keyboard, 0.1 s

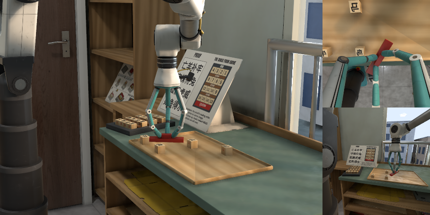R 18 406 1461, 1 100 -1, -7 -1 -100, 20, tips 0 -3 199, 19 10 200, -23 12 199. Base. Camera 1267, 0 22 98, 100 0 0

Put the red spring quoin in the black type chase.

> a13 w23 q10 x15
